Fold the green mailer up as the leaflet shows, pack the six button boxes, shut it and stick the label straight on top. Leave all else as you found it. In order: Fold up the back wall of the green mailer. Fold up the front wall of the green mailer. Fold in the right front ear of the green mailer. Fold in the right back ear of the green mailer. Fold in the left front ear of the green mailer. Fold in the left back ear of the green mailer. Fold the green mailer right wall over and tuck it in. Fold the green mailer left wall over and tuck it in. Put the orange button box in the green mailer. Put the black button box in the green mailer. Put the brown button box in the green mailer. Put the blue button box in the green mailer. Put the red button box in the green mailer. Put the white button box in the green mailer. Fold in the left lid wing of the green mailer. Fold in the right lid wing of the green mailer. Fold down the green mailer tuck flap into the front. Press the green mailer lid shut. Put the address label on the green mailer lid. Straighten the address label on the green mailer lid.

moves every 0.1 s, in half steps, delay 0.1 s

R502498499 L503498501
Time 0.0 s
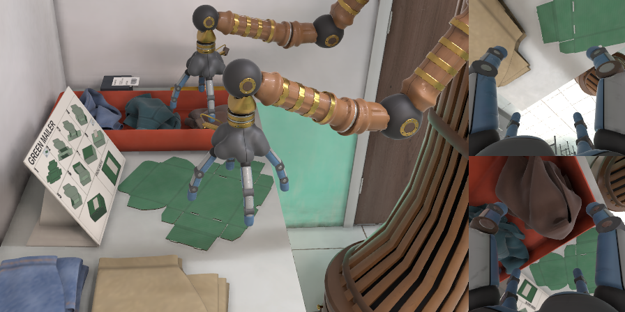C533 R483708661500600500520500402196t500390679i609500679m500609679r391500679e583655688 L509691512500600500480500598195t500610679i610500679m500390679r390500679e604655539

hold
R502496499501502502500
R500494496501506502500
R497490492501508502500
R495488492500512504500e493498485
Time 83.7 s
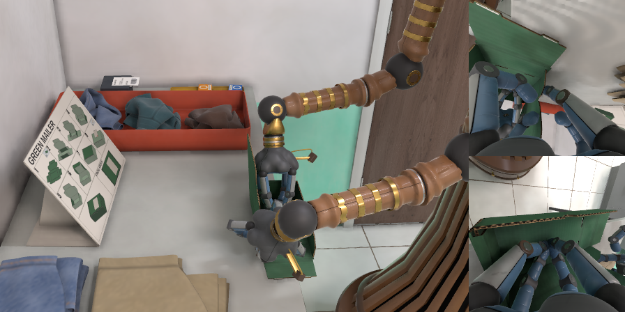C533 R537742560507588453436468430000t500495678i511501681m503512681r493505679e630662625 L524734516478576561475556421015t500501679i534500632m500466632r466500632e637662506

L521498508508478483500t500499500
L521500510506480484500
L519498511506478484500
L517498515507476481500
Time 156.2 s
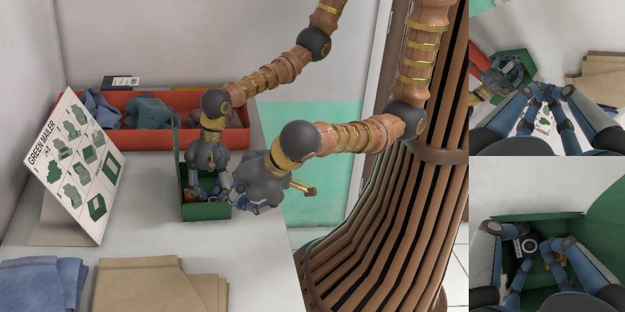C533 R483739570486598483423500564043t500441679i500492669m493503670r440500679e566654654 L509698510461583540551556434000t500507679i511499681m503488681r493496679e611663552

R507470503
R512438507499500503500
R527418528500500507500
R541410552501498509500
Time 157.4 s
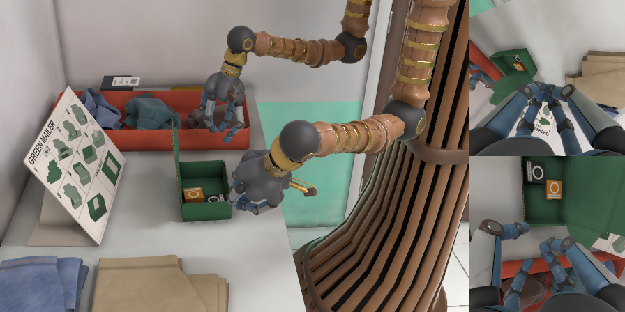C533 R489708614471594484419485557043t500440679i500492669m493503670r440500679e599663674 L509698510461583540551556434000t500507679i511499681m503488681r493496679e611663552

R484492634506494510500
R485492633505494508500
R486494635507494507500
R488494633508494505500
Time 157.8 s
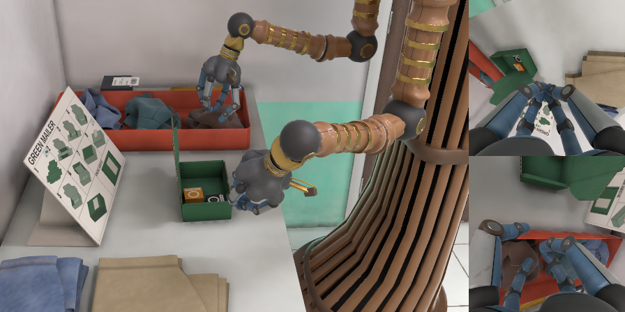C533 R484706643464592486418476552043t500440679i500492669m493503670r440500679e608663678 L509698510460583540551556434000t500507679i511499681m503488681r493496679e611663552

R493496633507494500500
R497498633508494495500
R499498631509494492500
R499500631509494492500
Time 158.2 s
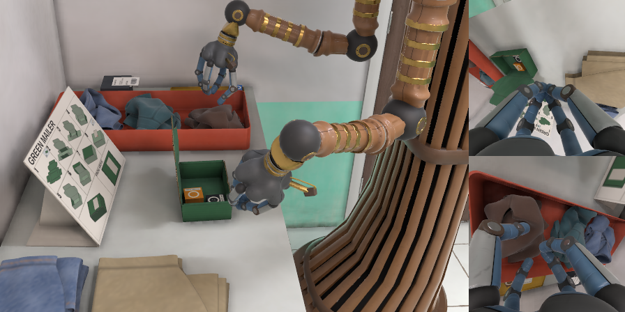C533 R482705673465593489415473546043t500440679i500492669m493503670r440500679e608663680 L509698510460583540551556434000t500507679i511499681m503488681r493496679e611663552

R497498633507494493500
R499498631507494493500
R499498631509494492500
R499500631508492490500
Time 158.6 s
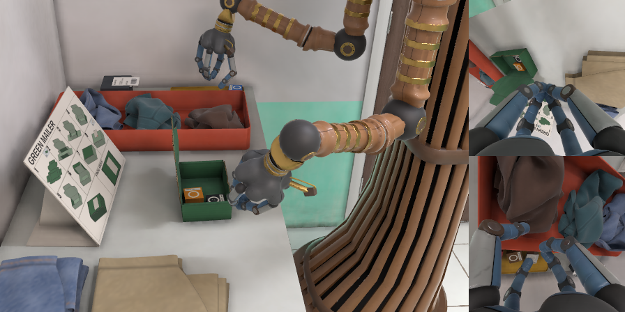C533 R481705706471595492411476539043t500440679i500492669m493503670r440500679e600663681 L509698510461583539551556434000t500507679i511499681m503488681r493496679e611663552

R498514627508492490500
R498532620508494490500
R498566589508496490500
R499600550506498491500
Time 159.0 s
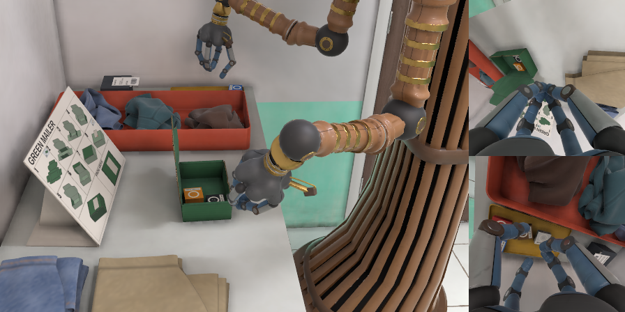C533 R481709731478597494407481533043t500440679i500492669m493503670r440500679e586661685 L509698510461583539551556434000t500507679i511499681m503488681r493496679e611663552

R501598521505500492500
R502572506504502495500
R502538499
R501512497
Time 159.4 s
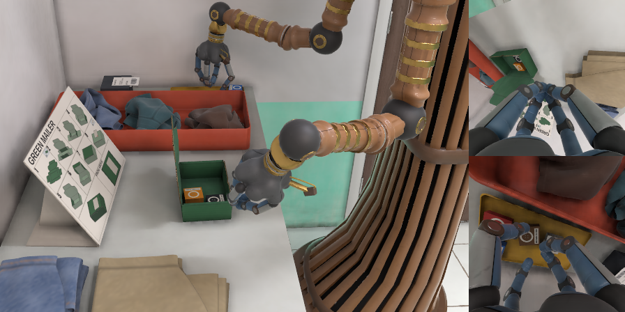C533 R481730738484599496406486531043t500440679i500492668m492503670r440500679e581660687 L509698511461583539551555434000t500507679i511499681m503488681r493496679e611663552

R501500497
hold
hold
hold
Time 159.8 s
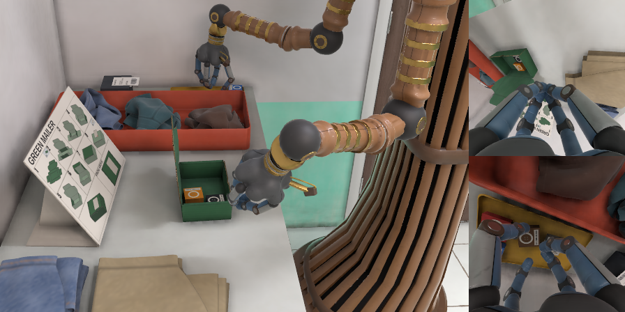C533 R481730738484599497406485532043t500440679i500492668m492503670r440500679e582660687 L509698510461583539551555434000t500507679i511499681m503488681r493496679e611663552

hold
R502500499
hold
hold
R502498499
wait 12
R501512502497508502500
R501526502495514503500
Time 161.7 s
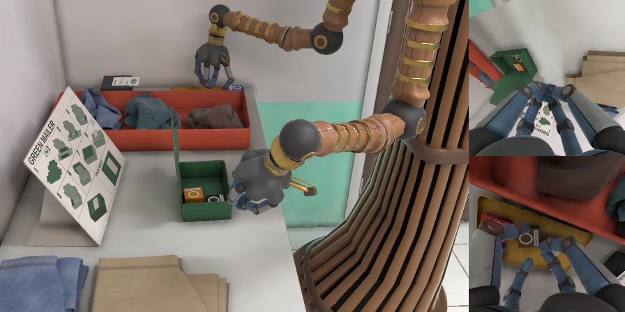C533 R481731738484599497406485532043t500440679i500492668m492503670r440500679e582661687 L509698510461583539551555434000t500507679i511499681m503488681r493496679e611663552

R501530502495512503500
R501528502497510502500
R501522502
R500514500498502501500
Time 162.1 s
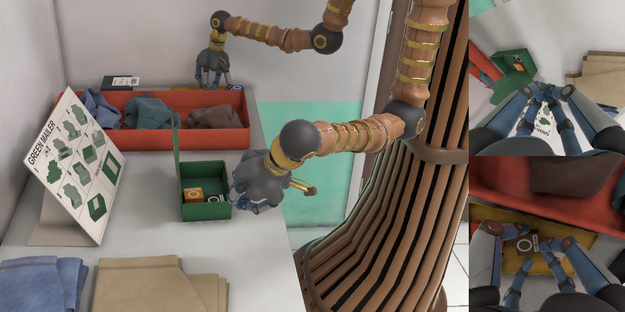C533 R480737738482598495410485541043t500440679i500492668m492503670r440500679e582660687 L509698510461583539551555434000t500507679i511499681m503488681r493496679e611663552

R502506499
hold
hold
hold
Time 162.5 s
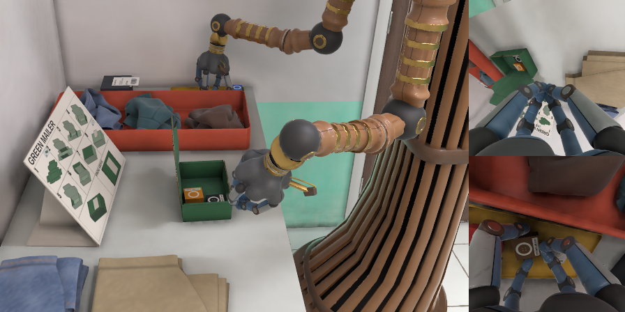C533 R480739738481598495410485542043t500440679i500492668m492503670r440500679e581660687 L509698510461583539551555434000t500507679i511499681m503488681r493496679e611663552

hold
Rt500512500r511500500
hold
Rr511500500
hold
Rt500504499r507499499
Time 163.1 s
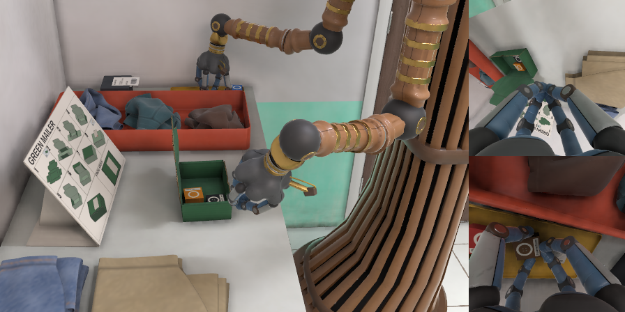C533 R480739738481598495410485542033t500450679i500492668m492503670r448500679e581660687 L509698510461583539551555434000t500507679i511499681m503488681r493496679e611663552

Rt500506498r510498498
Rt500508498r513498498
Rt500509497r514496497
Rt500510496r514494496
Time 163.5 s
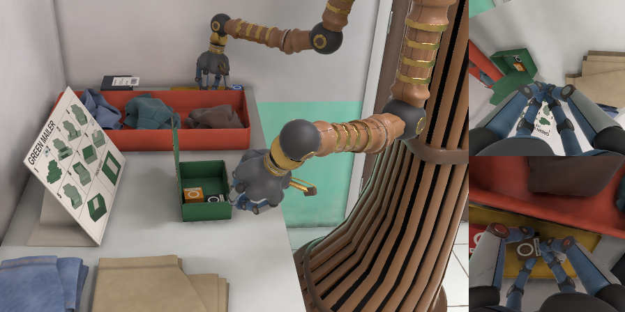C533 R480739738481598495410485542032t500452679i500492668m493503670r452502679e581660687 L509698510461583539551555434000t500507679i511499681m503488681r493496679e611663552

Rt500511496r513493496
hold
hold
R503472501
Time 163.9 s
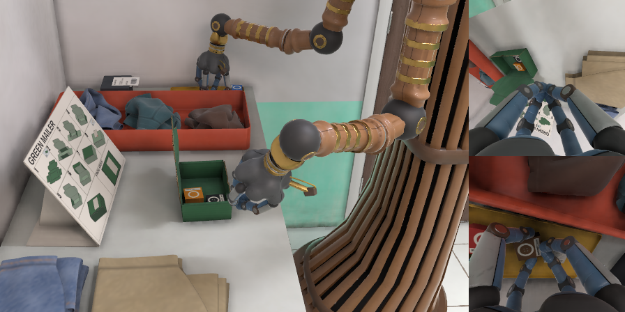C533 R480739738481598495410485542031t500453678i500492668m493503670r452502680e581660687 L509698510461583539551555434000t500507679i511499681m503488681r493496679e611663552

R503440501
R503406498499500503500
R503382493499500506500
R503376475500500507500
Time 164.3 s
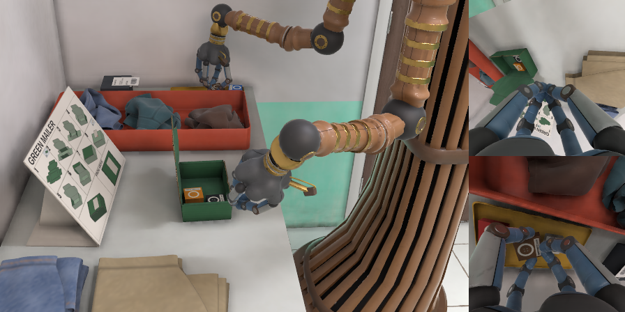C533 R480730738481598495410485542031t500453678i500492668m493503670r452502680e583661687 L509698511461583539551555434000t500507679i511499681m503488681r493496679e611663552

R504386450500502507500
R505422416498504508500
R505458385498506508500
R505482371501508509500
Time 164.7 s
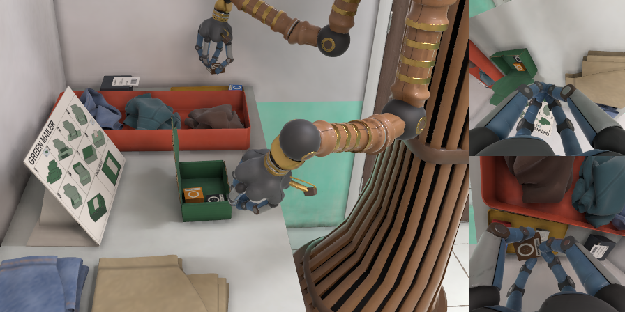C533 R481703727474596496413478543031t500453678i500492668m493503670r452502680e589662684 L509698510461583539551555434000t500507679i511499681m503488681r493496679e611663552

R506494368501506509500
R505500366499506510500
R505502366499506510500
R506502368498506508500
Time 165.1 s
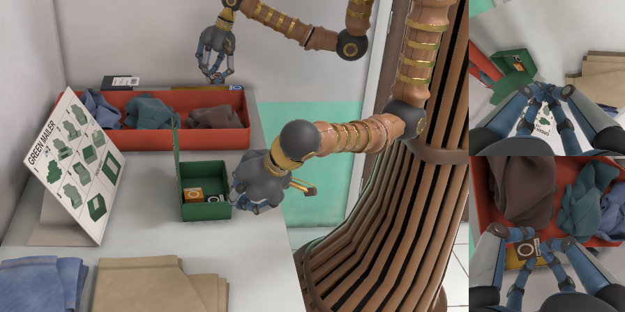C533 R481701702468595498416472547031t500453678i500492668m493503670r452502680e603663680 L509698510461583539551556434000t500507679i511499681m503488681r493496679e611663552

R507500370498506508500
R508502369500506507500
R511506369499506503500
R515510372501506497500
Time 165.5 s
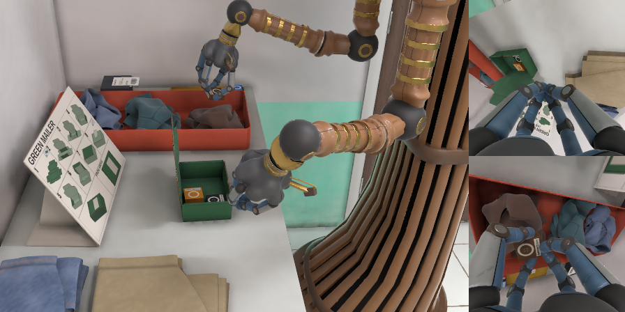C533 R482702668461592501422467552031t500453678i500492668m493503670r452502680e610663679 L509698510461583539551555434000t500507679i511499681m503488681r493496679e611663552

R518512372501506494500
R520514371501508494500
R521516373502508492500
R521516373502506489500
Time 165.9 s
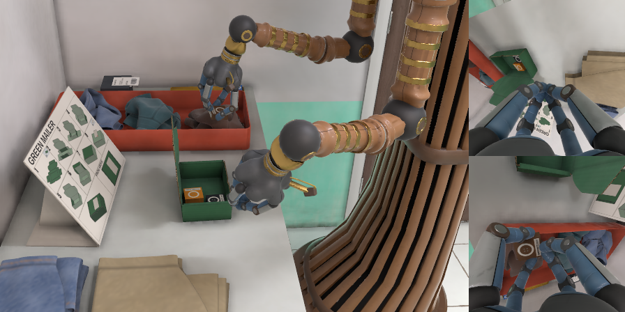C533 R486705639464593505424468557031t500453678i500492668m493504670r452502680e604663676 L509698510461583539551555434000t500507679i511499681m503488681r493496679e611663552

R518516372501506490500
R510524375501506490500t500499501r501497499
R502534380502506489500r501496498
R481550396501506487500r502494497
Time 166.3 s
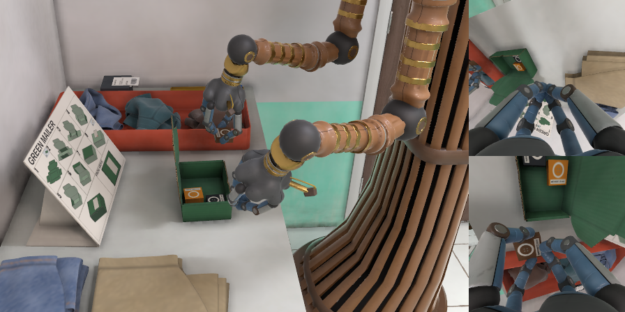C533 R489710610472595509425472560031t500453679i500492668m493503670r452502680e589662669 L509698510461583539551555434000t500507679i511499681m503488681r493496679e611663552

R461564413500504486500t500502500r504493497
R458558439499502487500t500505498r506494497
R468540461497502492500t500509497r508495499
R483520485497500495500
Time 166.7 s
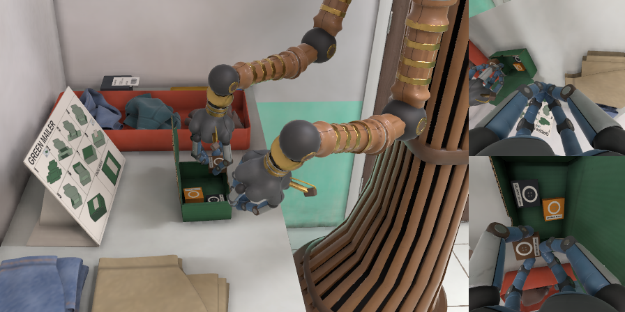C533 R483723590481597514425477562034t500450680i500492668m493503670r450498678e569655656 L509698510461583539551555434000t500507679i511499681m503488681r493496679e611663552

R496504498
Rt500501500r504502500
Rt500501500r507502500
R501500502498500501500t500502499r510502499
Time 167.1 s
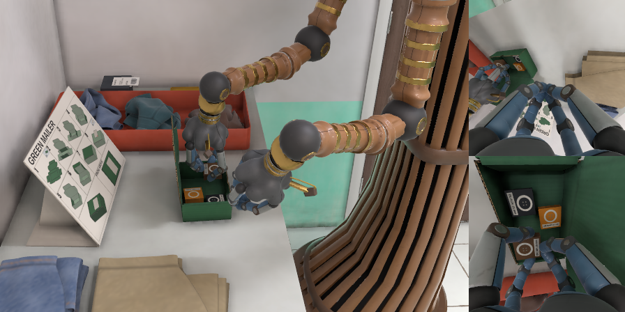C533 R481725588484598513425479563031t500453679i500492668m493503670r449500679e565653653 L509698510460583539551556434000t500507679i511499681m503488681r493496679e611663553

Rt500504498r512499498
R501498502t500505498m507487490r512496497
Rt500507497r511493496
hold
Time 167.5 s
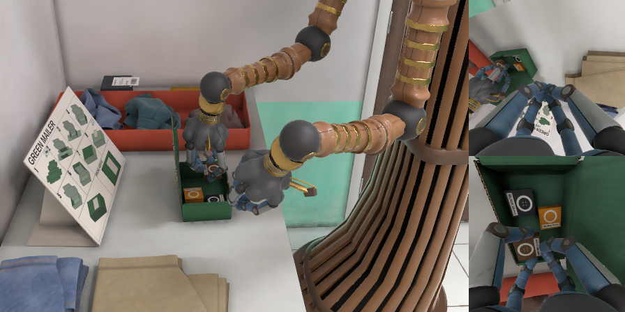C533 R481726588483598512425479563032t500452679i500492668m493503670r453503680e566653654 L509698510461583540551556434000t500507679i511499681m503488681r493496679e611663552

hold
R501518502t500501501r499495499
R503538501t500502501r498493499
R503546501t500504501r498491498
